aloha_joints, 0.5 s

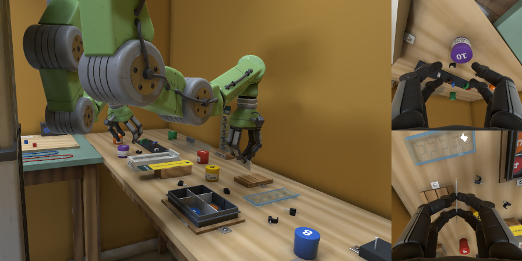R joints -26 4 56 49 127 139 -18, 511 16 93, 0 1 -100, -99 16 0, 0, tips 19 -6 145, 18 6 145, -18 5 146, -18 -6 146. L joints 59 -45 53 105 156 106 39, 291 471 79, 35 29 -89, -63 78 0, 55, tips 18 36 147, 18 -35 146, -18 -35 146, -18 35 146. Torso joints 712. Base. Camera -37 -668 333, 48 86 -19, 88 -48 4
[1.027, -0.791, 0.927, 1.833, 2.715, 1.841, 0.674, 0.44, 0.018, 0.036, 0.147, 0.018, -0.035, 0.146, -0.018, -0.035, 0.146, -0.018, 0.035, 0.146, -0.455, 0.078, 0.977, 0.851, 2.217, 2.435, -0.316, 0.00, 0.019, -0.006, 0.145, 0.018, 0.006, 0.145, -0.018, 0.005, 0.146, -0.018, -0.006, 0.146, 0.712, 0.000, 0.000, 0.000]

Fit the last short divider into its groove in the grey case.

[1.025, -0.790, 0.927, 1.833, 2.715, 1.841, 0.675, 0.44, 0.018, 0.035, 0.146, 0.018, -0.036, 0.146, -0.018, -0.036, 0.146, -0.018, 0.036, 0.146, -0.444, -0.197, 1.107, 1.059, 2.092, 2.590, -0.069, 0.00, 0.019, 0.013, 0.134, 0.018, -0.022, 0.127, -0.018, -0.025, 0.126, -0.018, 0.023, 0.127, 0.712, 0.000, 0.000, 0.000]
